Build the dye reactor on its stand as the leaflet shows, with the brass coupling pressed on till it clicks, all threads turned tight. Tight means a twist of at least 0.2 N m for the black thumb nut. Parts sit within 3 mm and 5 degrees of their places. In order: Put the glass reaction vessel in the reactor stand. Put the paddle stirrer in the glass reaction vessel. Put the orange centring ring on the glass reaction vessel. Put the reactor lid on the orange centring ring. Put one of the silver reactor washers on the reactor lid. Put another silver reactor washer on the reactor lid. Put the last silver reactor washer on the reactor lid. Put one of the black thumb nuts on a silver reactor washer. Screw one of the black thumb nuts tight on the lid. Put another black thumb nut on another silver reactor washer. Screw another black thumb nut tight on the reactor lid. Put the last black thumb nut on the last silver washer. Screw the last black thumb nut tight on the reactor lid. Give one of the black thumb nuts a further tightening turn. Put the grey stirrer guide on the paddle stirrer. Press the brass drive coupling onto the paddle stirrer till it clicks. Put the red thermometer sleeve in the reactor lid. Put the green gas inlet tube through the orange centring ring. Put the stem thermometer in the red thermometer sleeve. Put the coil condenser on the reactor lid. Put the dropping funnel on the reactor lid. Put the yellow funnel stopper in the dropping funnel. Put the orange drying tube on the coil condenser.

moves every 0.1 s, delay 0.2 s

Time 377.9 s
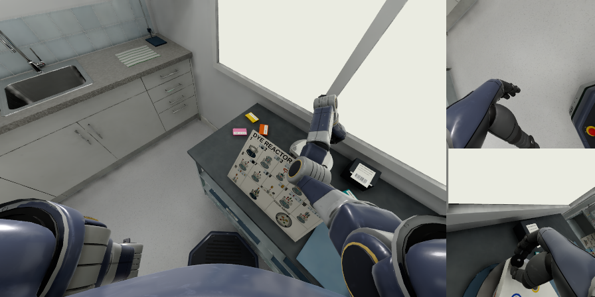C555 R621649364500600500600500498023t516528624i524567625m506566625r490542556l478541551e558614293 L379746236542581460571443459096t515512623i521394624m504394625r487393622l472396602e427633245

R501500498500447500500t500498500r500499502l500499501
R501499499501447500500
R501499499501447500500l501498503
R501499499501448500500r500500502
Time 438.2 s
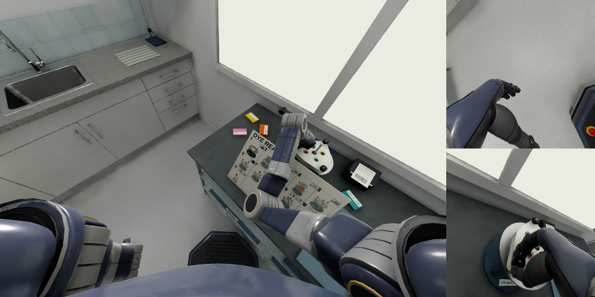C556 R583649355500600502600500501016t516530624i524560625m507563625r490543556l478541551e525617283 L379746236542581460571443459096t515512623i521394624m504394625r487393622l472396602e427633245

R500499496499548500500i499497499
R500498496499530501500
R499498496499511501500m499486493
Rt498517495i499498500
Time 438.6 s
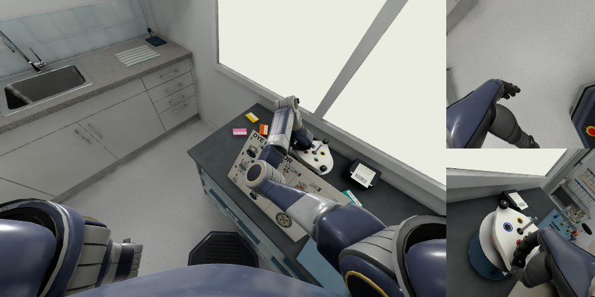C556 R583649354501600501582500443017t515530624i524560625m507563625r490543556l478541551e528605298 L379746236542581460571443459096t515512623i521394624m504394625r487393622l472396602e426633245

Rt498516495i499499500m499487494
Rt498512497m499490496
R499499497499499501500t499504499i500499500m500496499
R498499496499494501500t500499500i500500499m500501500
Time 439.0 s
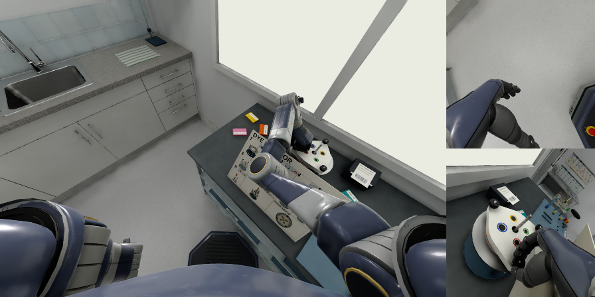C556 R583649354501600501580500440017t515529624i524561625m506563625r490543556l478541551e528604298 L379746236542581460571443459096t515512623i521394624m504394625r487393622l472396602e426633245

R498499496499477501500t500498500i500502500m500502500
R498500497499459501500t499497500i500503500m500503500e486528468
R499500497499449501500i500503500m500503500
R500500498499448500500t499498500m500501500
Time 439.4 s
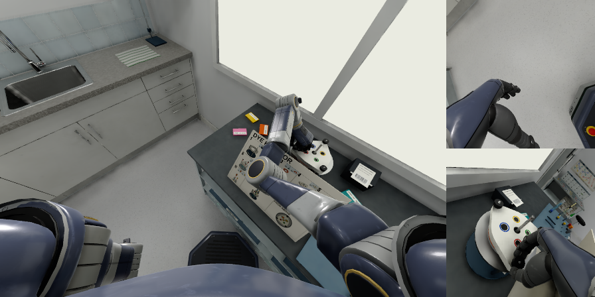C556 R583649354501600501592500460022t516527625i524563625m506565625r490543556l478541551e525611291 L379746236542581460571443459096t515512623i521394624m504394625r487393622l472396602e426633245

R500500499500448500500
R501500500500448500500
R501500499500449500500
R501500498500449501500
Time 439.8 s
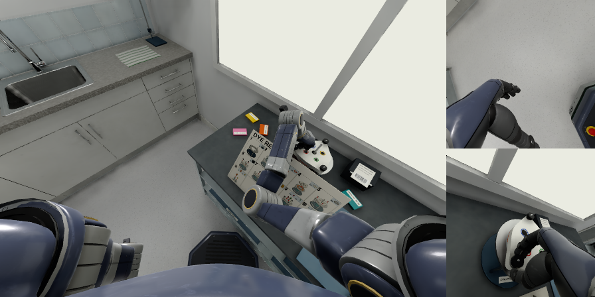C555 R583649354500600500593500536026t515525625i524566625m506566625r490543556l478541551e527624275 L379746237542581460571443459096t515512623i521394624m504394625r487393622l472396602e427633245

R501500498500449501500
R501500499500448501500
R500500499500448501500e519497515
R500500499501448501500
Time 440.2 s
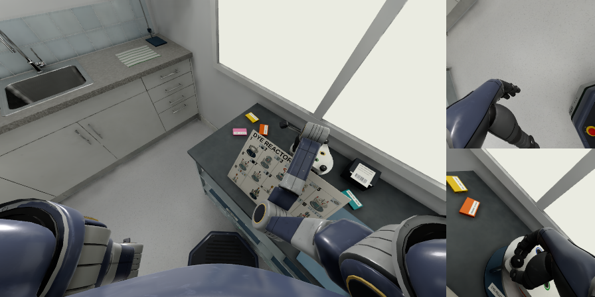C555 R583649354501600499541500591026t515525625i524566625m506566625r490543556l478541551e536628271 L379746237542581460571443459096t515512623i521394624m504394625r487393622l472396602e427633245

R501500499500449501500
R501499499500449501500
R501499499500448501500i500501500r500499501l500500501e531479533
R501499499500448501500r500499502
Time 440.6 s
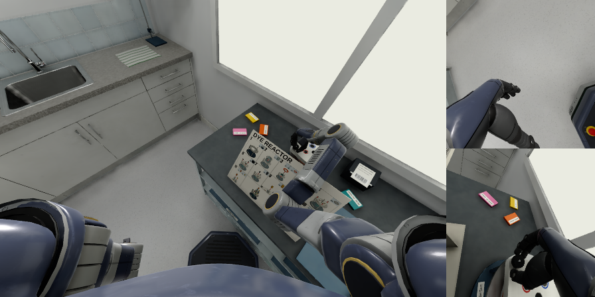C555 R583649354501600500466501594026t515525625i524565625m506566625r490543556l478541551e547623282 L379746237542581460571443459096t515512623i521394624m504394625r487393622l472396602e427633245

R501499499500448501500m500501500r500500503l501499503
R501499498500452501500t500501500i500501500r500499504l500499503
R501499498500471501500i500501500r500499502l501498505
R501499498500490500500i500501500m500501500r501497504
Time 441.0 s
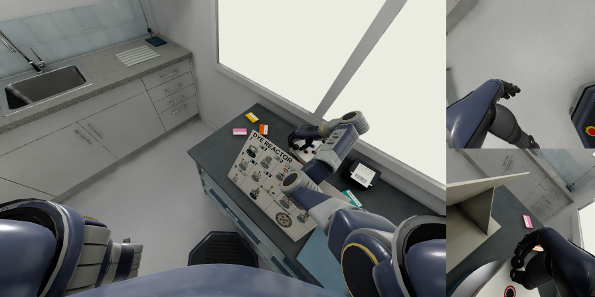C556 R583649354500600500406500534027t515525625i524566625m506567625r490542559l478541554e561613293 L379746236542581460571443459096t515512623i521394624m504394625r487393622l472396602e426633245

Rr500498504l501499504
Rr500499503l501500502
Rr500500502l500500502
Rr500500502
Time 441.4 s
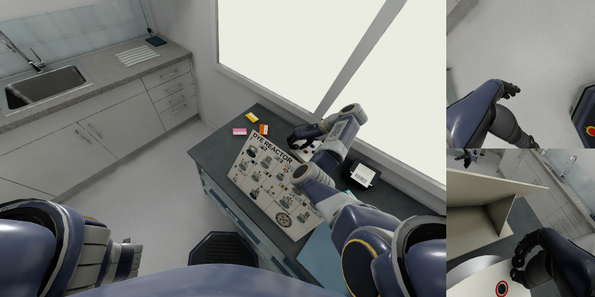C556 R583649354500600500403500526027t515525625i524567625m506568625r490539563l479539558e563611295 L379746236542581460571443459096t515512623i521394624m504394625r487393622l472396602e426633245

R499500500l500500501
Rr500501501
Rr500501501
R500500499
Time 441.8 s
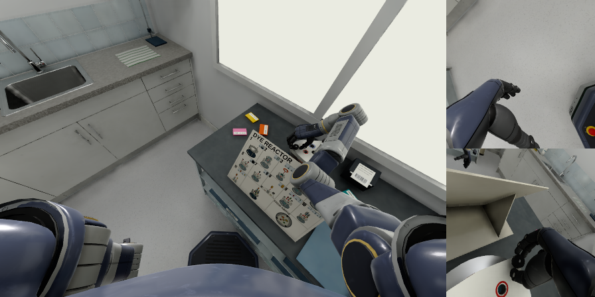C556 R583649354500600500403500526027t515525625i524567625m506568625r490539565l478539559e562611295 L379746236542581460571443459096t515512623i521394624m504394625r487393622l472396602e426633245

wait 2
Rt500506499i500496500m500496500
R500499499500501500500
Ri500496500m500496500
R500499499500505500500t500505499i499499500m500499500
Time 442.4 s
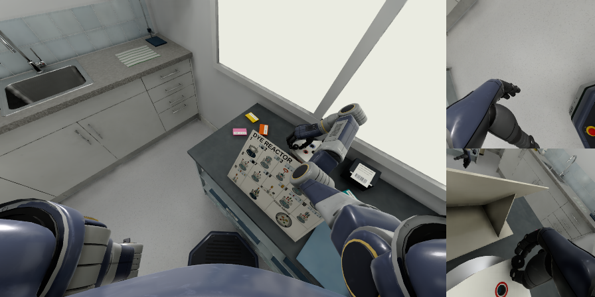C556 R583649354500600500404500526023t515528624i524565625m506566625r490540566l478539560e562611295 L379746236542581460571443459096t515512623i521394624m504394625r487393622l472396602e426633245

R500500499500523500500t501516495i499495498m500495497r500500498l501500498
R500500499500541500500t503525491i498490496m499490495r500500497e472521482
R499499498500549500500t504527490i498488496m499489495l501500497
R499499499500551500500i498488496r500500497
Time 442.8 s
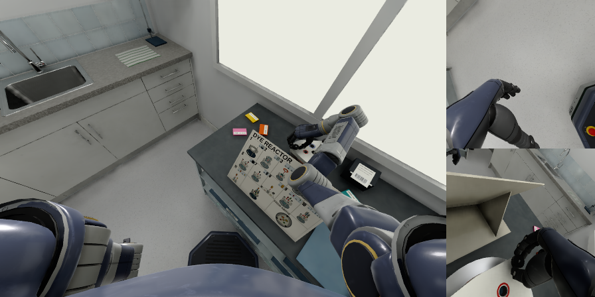C556 R583649354500600500413500549018t514530624i524564625m506564624r490540565l479539559e556616290 L379746236542581460571443459096t515512623i521394624m504394625r487393622l472396602e426633245

R499499499500552500500m500489496r500500497l501500497
R499499499500552499500e468517469
R499499499500552499500r500500497l500500498
R499499500501551500500i498487496l500500498
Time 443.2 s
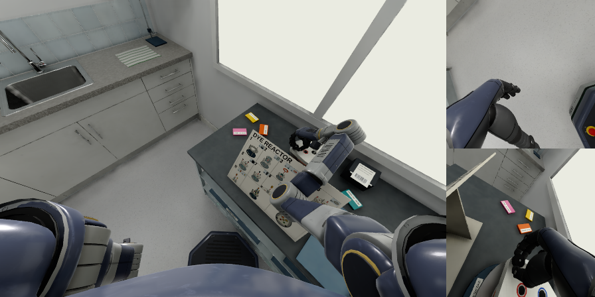C555 R583649354500600499472501596017t514532624i524564625m506563624r490540561l479539555e542625278 L379746236542581460571443459096t515512623i521394624m504394625r487393622l472396602e426633245

R500499500501551500500
R500499500500552499500r500501498l500501498
R500499500500552499500e476492506
R500499500500552500500
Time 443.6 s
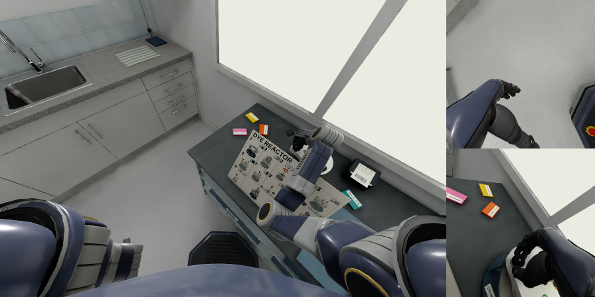C555 R583649354499600500547500588017t514532624i524564625m506563624r490540559l479539553e533628270 L379746237542581460571443459096t515512623i521394624m504394625r487393622l472396602e427633245

R500499500499551500500r499501498l500501499
R500499500499551499500
R500499500499552499500
R501499500499552500500r500502499l500501499
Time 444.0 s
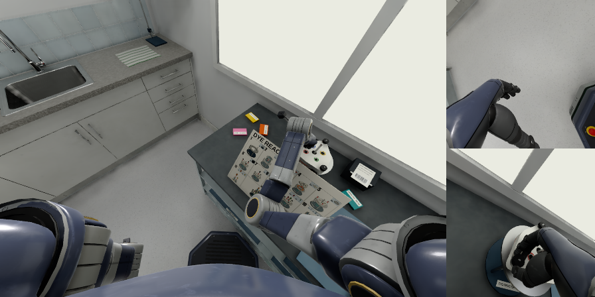C555 R583649354500600500598500521017t514531624i524563625m506563624r490541556l478541551e525620280 L379746237542581460571443459096t515512623i521394624m504394625r487393622l472396602e427633245

R501499499499552500500
R501499499500548500500
R501499499500530500500
hold
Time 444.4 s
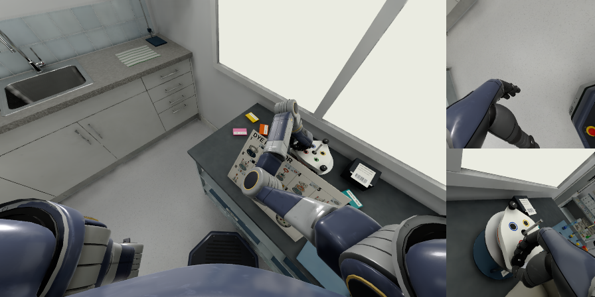C556 R583649354500600500589500454017t515531624i524564625m506563624r490543556l478542551e527606297 L379746236542581460571443459096t515512623i521394624m504394625r487393622l472396602e427633245

R501498498500501500500
hold
Rt503520493i498490497m500492497
R501499499500499500500t501507498i499497499m500497499
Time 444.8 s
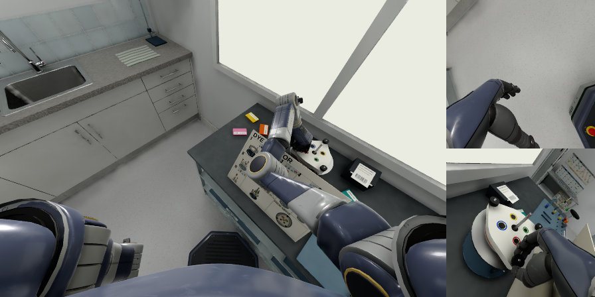C556 R583649354500600500580500440017t515531624i524563625m506563624r490543556l478542551e528604299 L379746236542581460571443459096t515512623i521394624m504394625r487393622l472396602e427633245

R501499499500495500500t500499500i500501500m500501500
R501499498500477501500t500498500i500502500m500502500
R501500498500458501500t500498500i500503500m500503500e485528467
R500500498501450500500
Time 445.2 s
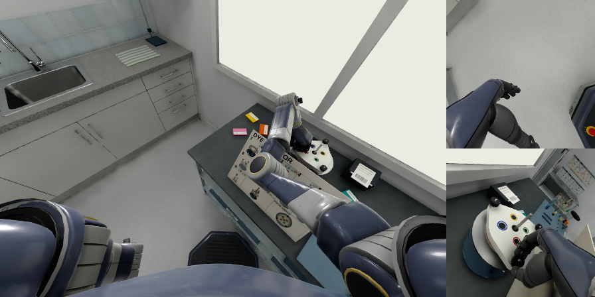C556 R583649354500600500584500446020t515529624i524565625m506564625r490543556l478542551e527607295 L379746236542581460571443459096t515512623i521394624m504394625r487393622l472396602e427633245

R500500499501449500500t499499500
R501499499500449500500t500498500r500498502l500499502
R501500499500448500500r500498504l500498504
R501500499500448500500l500499503
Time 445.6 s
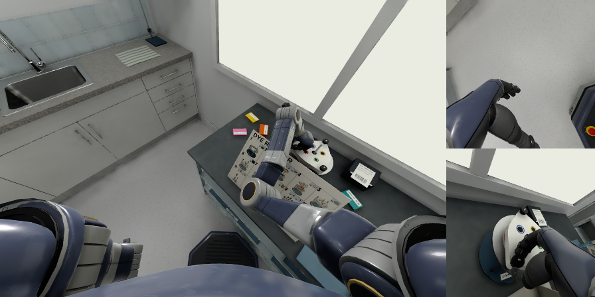C555 R583649354499600500598501517024t515528624i524567625m506567625r490543556l478542551e525621279 L379746237542581460571443459096t515512623i521394624m504394625r487393622l472396602e427633245

R501500499500449500500m500501500
R501500499501449500500r500500502l501498503
R501501498501449501500l501498503
R501501498500448501500r500500502l501499503e519497515
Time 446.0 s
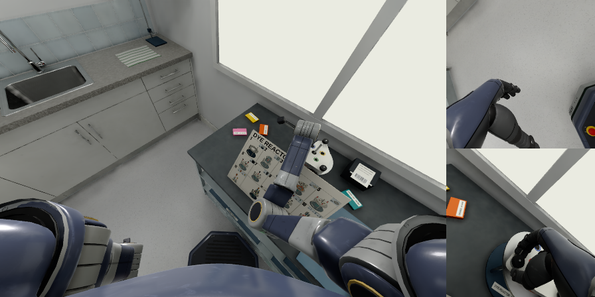C555 R582649354500600499558500582026t515526624i524567625m506567625r490541560l478540554e533627271 L379746237542581460571443459096t515512623i521394624m504394625r487393622l472396602e426633245

R501500499500448501500r500500502
R501500500500449501500r500500502l501500502
R501500499500448501500r500500502
R501499499500448501500r500500502l500500502
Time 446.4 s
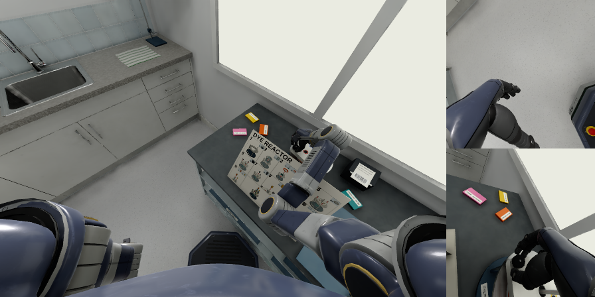C555 R583649354501600500484500599026t515526624i524567625m506568625r490541562l479539557e542625279 L379746237542581460571443459096t515512623i521394624m504394625r487393622l472396602e426633245

R501499499500449501500r500500502
R501499499500449501500e533474529
R501499499500452500500r500499501
R501499498500470500500r500499501
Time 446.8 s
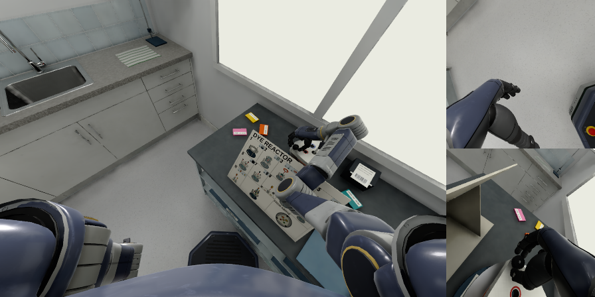C555 R582650354500600500419500559027t515526624i524567625m506568625r490541565l479539559e557615292 L379746236542581460571443459096t515512623i521394624m504394625r487393622l472396602e426633245

R501499498
R500499498500499500500
R500499498
hold
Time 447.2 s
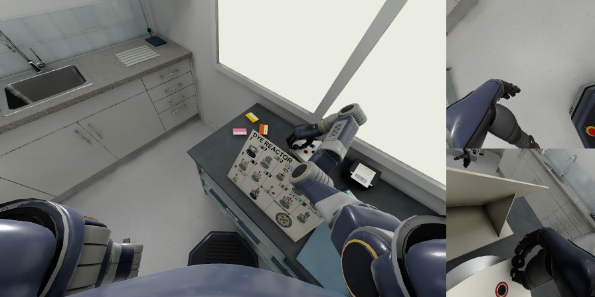C556 R583649354500600500403500526027t515526624i524567625m506568625r490540566l479539559e562611295 L379746236542581460571443459096t515512623i521394624m504394625r487393622l472396602e426633245

hold
Rt500504500i500496500m500496500
R500500500500501500500
Ri500496500m500496500
R500499499500505500500t500503499i500499499m500499499
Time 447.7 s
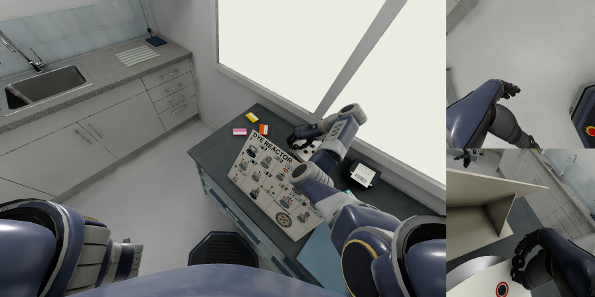C556 R583649354500600500404500526023t515528624i524566625m506566625r490540566l479539559e562611295 L379746236542581460571443459096t515512623i521394624m504394625r487393622l472396602e426633245

R500499499500523500500t501514496i499494498m500495498r500500498l500501498
R500500499501541500500t503524492i498490497m500490496r500500497l501500497
R499500498501549500500t503526490i498488496m499489495l501501497
R499499498500551500500t504526490i498487496m499489495r500500497l501501497e464521474
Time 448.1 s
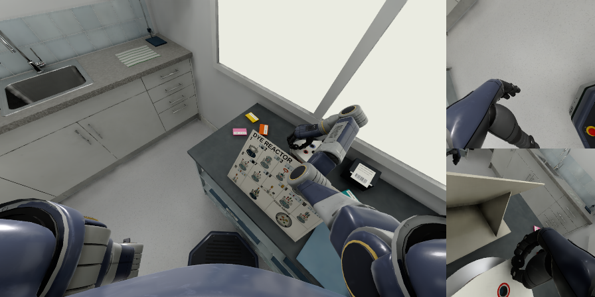C556 R583649354500600499413500549019t514530624i524564625m506564624r490540565l478539558e556616290 L379746236542581460571443459096t515512623i521394624m504394625r487393622l472396602e426633245

R499499499500552500500m499488495r500500497
R499499500500552500500l500500498
R500499500500551500500r500500497l500500498
R500499499500551499500
